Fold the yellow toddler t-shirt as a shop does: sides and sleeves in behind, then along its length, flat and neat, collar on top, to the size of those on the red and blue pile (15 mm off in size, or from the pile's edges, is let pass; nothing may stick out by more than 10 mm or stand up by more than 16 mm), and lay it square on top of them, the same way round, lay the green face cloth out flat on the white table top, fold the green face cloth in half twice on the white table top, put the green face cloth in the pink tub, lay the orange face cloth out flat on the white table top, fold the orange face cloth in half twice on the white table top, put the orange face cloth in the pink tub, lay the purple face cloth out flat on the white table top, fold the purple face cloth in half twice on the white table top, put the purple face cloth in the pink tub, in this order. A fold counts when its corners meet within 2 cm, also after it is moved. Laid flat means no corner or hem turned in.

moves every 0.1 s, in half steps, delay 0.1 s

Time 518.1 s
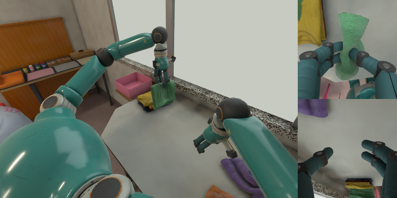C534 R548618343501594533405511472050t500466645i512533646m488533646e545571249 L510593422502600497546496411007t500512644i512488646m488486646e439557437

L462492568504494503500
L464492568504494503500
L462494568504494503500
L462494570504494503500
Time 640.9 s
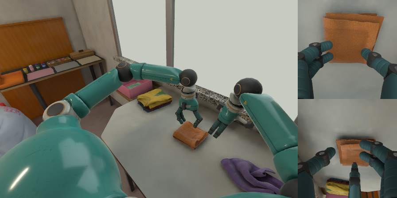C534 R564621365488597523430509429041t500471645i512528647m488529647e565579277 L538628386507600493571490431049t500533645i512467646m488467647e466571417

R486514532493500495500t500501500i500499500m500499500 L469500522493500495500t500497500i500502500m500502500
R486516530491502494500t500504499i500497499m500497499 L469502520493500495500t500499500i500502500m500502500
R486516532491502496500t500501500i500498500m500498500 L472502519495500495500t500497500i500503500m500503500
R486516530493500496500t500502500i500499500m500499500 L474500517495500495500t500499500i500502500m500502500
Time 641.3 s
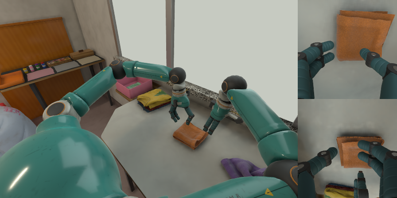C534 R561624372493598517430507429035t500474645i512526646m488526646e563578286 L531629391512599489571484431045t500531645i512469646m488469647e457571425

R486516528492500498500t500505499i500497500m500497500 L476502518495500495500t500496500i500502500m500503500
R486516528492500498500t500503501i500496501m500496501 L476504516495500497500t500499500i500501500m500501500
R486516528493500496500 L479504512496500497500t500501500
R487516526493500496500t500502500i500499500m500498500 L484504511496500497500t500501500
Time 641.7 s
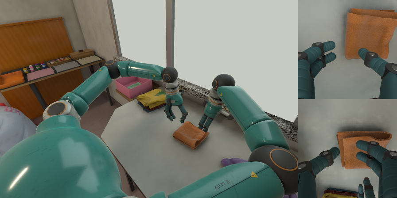C534 R558628378494599511430504429028t500478645i512522647m488523646e561579295 L526629394515598485570479432040t500528645i512471646m488471647e449572430

R487514524492500498500t500501500i500498500m500498500 L491502506t500501500
R488514520494500499500t500503499i500497499m500497499
R491512516496500499500t500501500i500498500m500498500
R493510513496500499500t500503499i500498499m500498499
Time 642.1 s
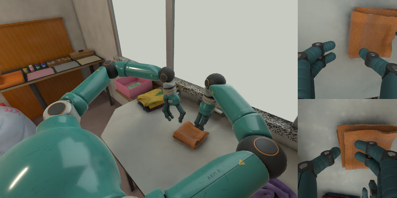C534 R555631383496600506430501428023t500480645i512520646m488520646e558580303 L524629395516597484570477432041t500529645i512471646m488471647e446573432

R494506509t500499500i500501500m500501500
Rt500503499i500498499m500498499
Rt500506498i500495499m500495499
Rt500509497i500493498m500493498
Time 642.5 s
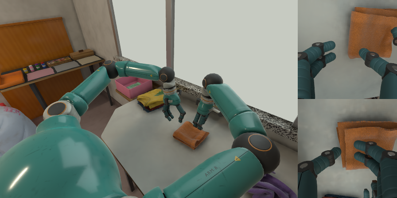C534 R554632384496600505430501428021t500481644i512519646m488519646e557580306 L524629395516597484570477432041t500529645i512471646m488471647e446573432

R500502500
R500506500498500500500t500494502i500504501m500503501
R500512500t500492503m500505502
R500518500498500502500i500505502
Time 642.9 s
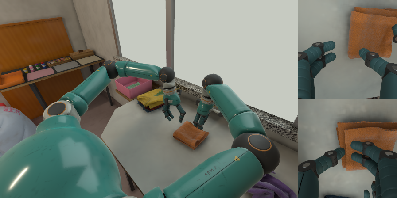C534 R554633384496600504430500428013t500485643i512515645m488515645e557581306 L524629395516597484570477432041t500529645i512471646m488471647e446573432

R500522500498500502500
R500522500498500502500
R500522500498500502500
R502520500
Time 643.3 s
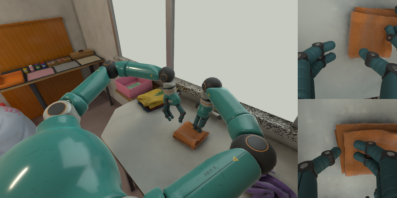C534 R554637384495600502430498428021t500480645i512519646m488518646e557583307 L524629395516597484570477432041t500529645i512471646m488471647e446573432

R502516500498500500500
R500508500
hold
R500500500
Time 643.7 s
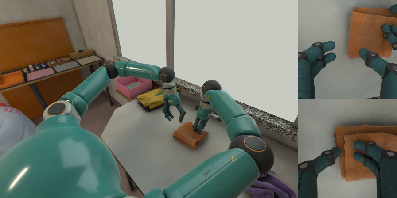C534 R555640384495600501430497428021t500480645i512519646m488518646e557584308 L524629395516597484570477432041t500529645i512471646m488471647e446573432

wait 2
R498500498498500502500t500503499i500498499m500498499
R496500497497500504500t500503500i500497500m500497500
R496500497497500504500t500501500i500499500m500499500
R496500497497500504500t500503500i500498500m500498500
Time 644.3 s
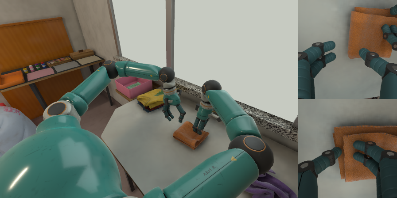C534 R554640384494600500430496429018t500482645i512518646m488517646e557585308 L524629395516597484570477432041t500529645i512471646m488471647e446573432

R497500495t500504500i500496500m500496500
R497500495502500498500
R497500495503500496500t500504501i500496501m500496501
R495498495503500496500t500504500i500496500m500496500
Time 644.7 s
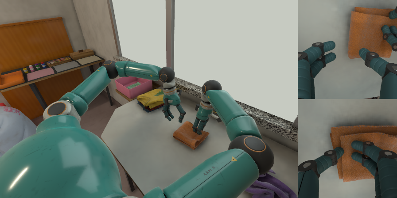C534 R554640383493600500430495429012t500486645i512514646m488514646e557585308 L524629395516597484570477432041t500529645i512471646m488471647e446573432

R496498497505500495500t500504500i500495500m500496500
R498500498505500493500t500505500i500495500m500495500
R498500500t500504500i500495500m500495500
Rt500504500i500495500m500495500
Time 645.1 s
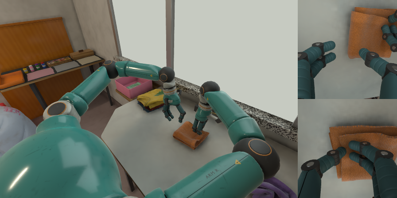C534 R553640382497600503430500428003t500490645i512510647m488510647e558584305 L524629395516597484570477432041t500529645i512471646m488471647e446573432

Rt500505500i500495500m500495500
Ri500495500m500495500
Rt500505500i500495500m500495500
Rt500503499i500497499m500498499
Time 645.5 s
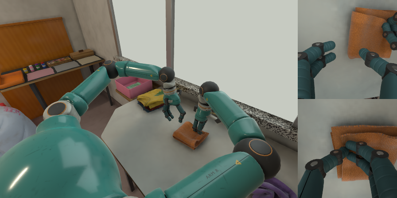C534 R553640382497600503430500428000t500494646i512505647m488505647e558584305 L524629395516597484570477432041t500529645i512471646m488471647e446573432

Rt500507497i500494497m500495497
Rt500508496i500494497m500494497
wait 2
R502500500t500503498i500498499m500498499
R504500503t500499499i500501499m500501499
R505500505t500490500i500510500m500510500
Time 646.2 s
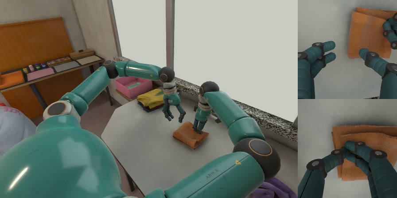C534 R553640382497600503430500428000t500495646i512503647m488504647e558584305 L524629395516597484570477432041t500529645i512471646m488471647e446573432

R505500505497500504500t500496500i500504500m500504500
R505502505495500505500t500490500i500511500m500511500
R505502505495500507500t500496500i500504500m500504500
R505504505495500507500t500491500i500509500m500509500
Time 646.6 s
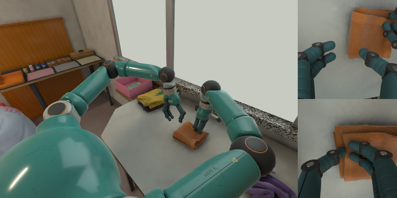C534 R554640383495600501430497428007t500487645i512511647m488511646e557584307 L524629395516597484570478432041t500529645i512471646m488471647e446573432

R503504505495500507500
R504506503495500505500
R502504502497500505500i500503500
R500504500
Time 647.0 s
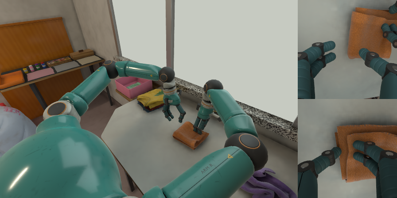C534 R555641384490599497431490429021t500480645i512518647m488518647e555585311 L524629395516597484570478432041t500529645i512471646m488471647e446573432

hold
hold
hold
R500500498498500500500t500502500i500499500m500499500
R498500498498500502500t500505498i500496499m500496499
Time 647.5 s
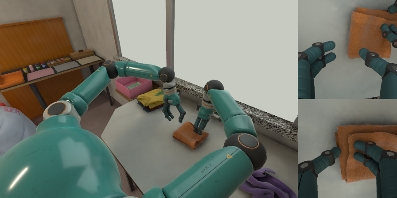C534 R555641384489599496431489429021t500480645i512519646m488519647e555586311 L524629395516597484570477432041t500529645i512471646m488471647e446573432

R496500497497500504500t500506498
R496500497i500496499m500496499
R496498497
R496498497502500498500t500502500
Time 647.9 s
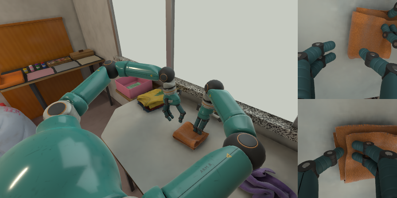C534 R554641383487599495431487429012t500486644i512515646m488515646e555586312 L524629395516597484570477432041t500529645i512471646m488471647e446573432

R495498495503500496500i500498500m500498500
R495500495505500495500
R496500497505500493500t500502500i500498500m500498500e507488483
R498498498506500491500
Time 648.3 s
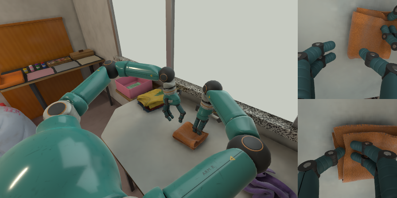C534 R553641382490599498431491429009t500487644i512513645m488513646e556586309 L524629395516597484570477432041t500529645i512471646m488471647e446573432

Rt500502500m500498500
R498500500t500502500i500498500
Rm500498500
Rt500502500i500498500
Ri500498500m500498500
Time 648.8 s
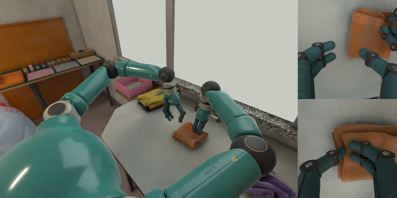C534 R553641382494600500430495428003t500490644i512510645m488510646e557584307 L524629395516597484570477432041t500529645i512471646m488471647e446573432

Rt500502500
Ri500498500m500498500
Rt500502500
Ri500498500m500498500
R500496500t500502500
R502494500i500498499m500498499
R502492502t500502499
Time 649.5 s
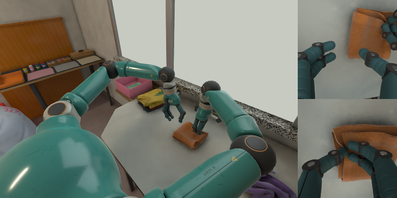C534 R553640382494600500430495428000t500493644i512508645m488507646e557584307 L524629395516597484570477432041t500529645i512471646m488471647e446573432

R503492505i500498500m500498500
R503496507505500495500m500499500
R503500507508502491500t500499502i500501502m500501502
R501506504t500500502i500498501m500498501
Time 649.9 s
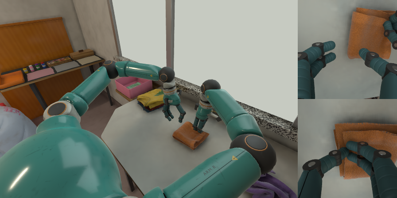C534 R553639384496600502430499428000t500494643i512506645m488506645e557583307 L524629395516597484570477432041t500529645i512471646m488471647e446573432

R502510502i500497501
Rt500499500i500499500m500499500 L500500502
R500504500t500504499i500497499m500497499
Rt500505498i500496498m500496498
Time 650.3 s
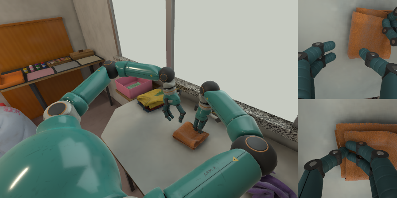C534 R554641384497600503430500429000t500493645i512505647m488505646e557583307 L524629395516597484570477432041t500529645i512471646m488471647e446573432

hold
Rm500497499
R500498500498500502500t500503499i500498499m500498499
R500494500495498503500t500499500i500501500m500501500
R502492500495498503500t500493500i500507500m500507500
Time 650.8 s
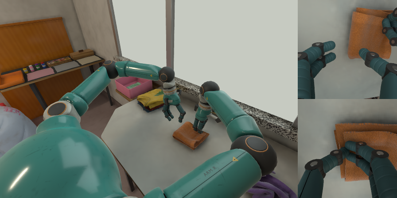C534 R554641384497600502430499429000t500495645i512504646m488504646e557584307 L524629395516597484570477432041t500529645i512471646m488471647e446573432

R505494495t500491501i500509501m500509501
R505496493500500502500t500492501
R502498492499500504500t500492501i500508501m500508501
R497500493497500504500t500493500i500507500m500507500
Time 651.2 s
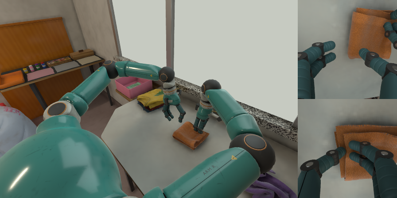C534 R554639383495600500430497428007t500487645i512512647m488512647e557583308 L524629395516597484570477432041t500529645i512471646m488471647e446573432

R495502495497500504500t500494500i500506500m500506500
R495504497497500504500t500495500i500505500m500505500
R496506497497500504500t500496500i500504500m500504500
R498508498497500504500
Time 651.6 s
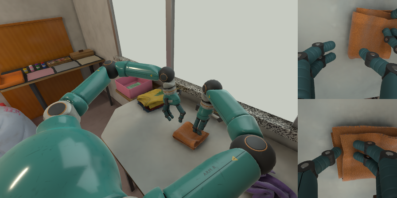C534 R554640382492600498430493428022t500480646i512519647m488519647e557583308 L524629395516597484570477432041t500529645i512471646m488471647e446573432

R500508498498500502500
R500508500
R500506500
R500504500
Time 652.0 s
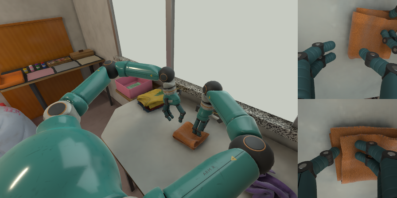C534 R553641382491600497431491429027t500477646i512521647m488521647e557584308 L524629395516597484570477432041t500529645i512471646m488471647e446573432

hold
Ri500501500
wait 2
R498500498t500502500i500499500m500499500
R496498497t500505499i500496499m500496499
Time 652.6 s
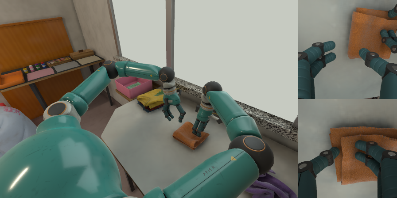C534 R553642381491600497431491429027t500477646i512521647m488521647e557585308 L524629395516597484570477432041t500529645i512471646m488471647e446573432

R496498497t500507498i500494499m500494499
R496500497498500502500t500506498
R497500495t500505499i500495499m500496499
R497500495m500497499
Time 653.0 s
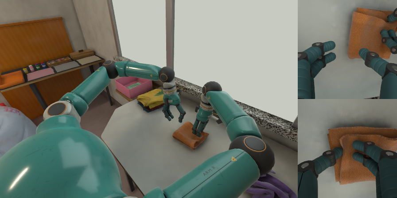C534 R553642381490599496430490429015t500484644i512516646m488516646e557585308 L524629395516597484570477432041t500529645i512471646m488471647e446573432

R496500497t500503499i500497499m500497499
R496500497i500497500m500497500
R496500497t500502500
R497498495502500498500
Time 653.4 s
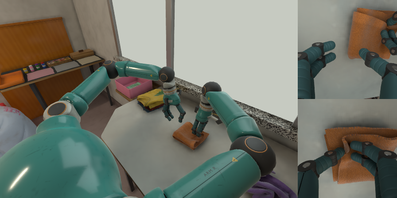C534 R552641380490599496431490429009t500487643i512513645m488513645e557584307 L524629395516597484570477432041t500529645i512471646m488471647e446573432

R496498497503500496500t500502500i500498500m500498500
R498500498503500496500t500502500
Rt500502500i500498500m500498500
Rt500502500m500498500
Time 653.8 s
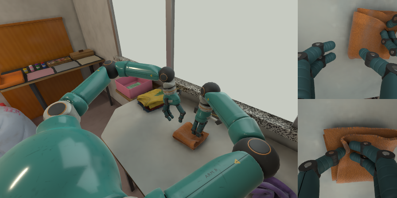C534 R551641379492600498430493429005t500489643i512511645m488511645e558584306 L524629395516597484570477432041t500529645i512471646m488471647e446573432

Rt500502500i500498500
Rt500502499i500498499m500498499
Rt500502499i500497499
Rt500502500m500498500
Rt500502500
hold
Rm500498500
R500496500t500502500i500498500
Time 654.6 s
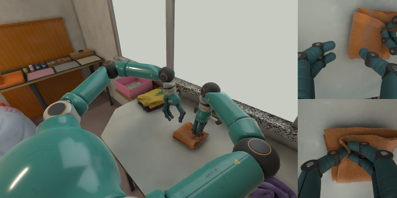C534 R551641379492600498430493429000t500491643i512508645m488508645e558584305 L524629395516597484570477432041t500529645i512471646m488471647e446573432

R500490500
R502488502
R505490503t500503499i500497499m500498499
R507492504
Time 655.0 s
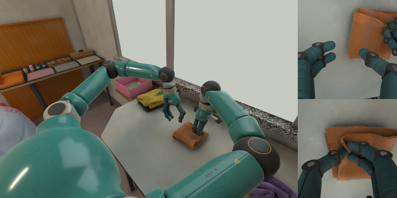C534 R552639380492600498430493429000t500492644i512508645m488507645e558583306 L524629395516597484570477432041t500529645i512471646m488471647e446573432

R507496504
R507502504
R505506503
R504510503
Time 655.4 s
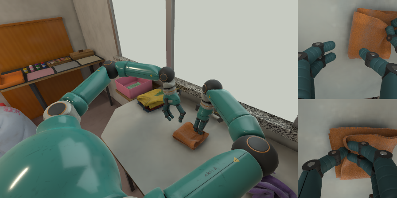C534 R553639380492600498430493429000t500492644i512508645m488506645e557583306 L524629395516597484570477432041t500529645i512471646m488471647e446573432

R502510500
R500510500
R500508500
hold
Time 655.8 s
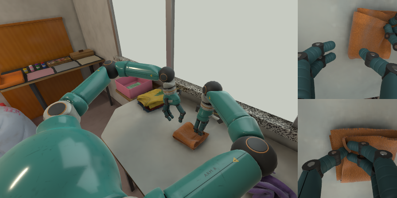C534 R554641381492600498430493429000t500492644i512508645m488506645e557584307 L524629395516597484570477432041t500529645i512471646m488471647e446573432

hold
hold
R504500503503500496500t500502499
R505500505505500493500t500498500i500501500m500503501
R505498507507500493500t500491501i500508501m500509502
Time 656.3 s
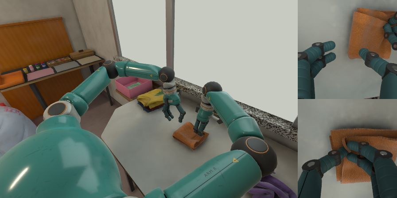C534 R554641381493600498430494428000t500492644i512508645m488506645e557584307 L524629395516597484570477432041t500529645i512471646m488471647e446573432

R505498505505500493500t500492501i500507501
R505498505505500495500t500488501i500512501m500512501
R505500505503500496500t500495501i500505501m500506501
R505500503t500492500i500508500m500509500
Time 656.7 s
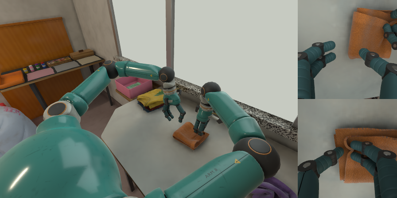C534 R555641382498600503430501428014t500484645i512515646m488514646e558584305 L524629395516597484570477432041t500529645i512471646m488471647e446573432

R505500505500500498500t500496500m500505500
R505500505t500493500i500508500m500508500
R503500505t500496500i500505500m500504500
R502492502t500496500i500505500m500505500
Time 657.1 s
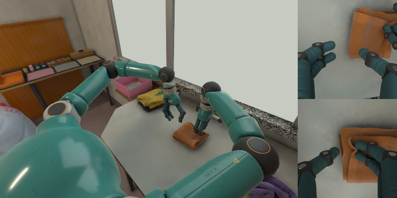C534 R556641383499600504430502428029t500476645i512522646m488522646e558584306 L524629395516597484570477432041t500529645i512471646m488471647e446573432

R500484500502500502500t500497500i500504500m500504500
R500478500t500497500
R500476500502500500500t500497500i500503500m500503500
R501476496504500501500
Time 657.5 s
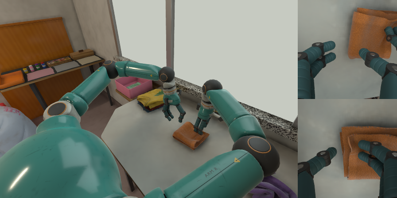C534 R556638384498600504430502428038t500472645i512527646m488527646e558582306 L524629395516597484570477432041t500529645i512471646m488471647e446573432

R502478492t500497500i500503500m500503500
R501480486504500503500
R500482480504500503500t500497500i500503500m500503500
R502486472504500501500
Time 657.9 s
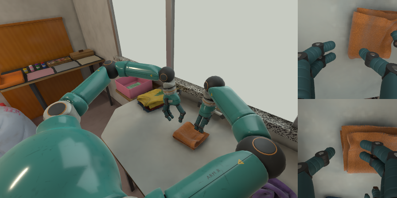C534 R556633382497600507430503428044t500469645i512530646m488530647e559580303 L524629395516597484570477432041t500529645i512471646m488471647e446573432

R502488472504500501500t500498500i500502500m500502500
R501490474
R502494478502500502500
R501498486m500501500
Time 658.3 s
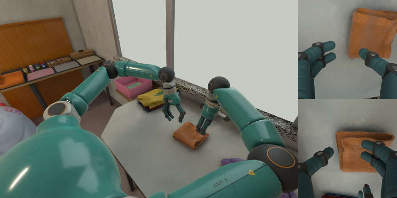C534 R557630376497599509430504429048t500467645i512532646m488532646e561579296 L524629395516597484570477432041t500529645i512471646m488471647e446573432

hold
R500500500500500500500
hold
hold
R504496493502500500500 L505504497
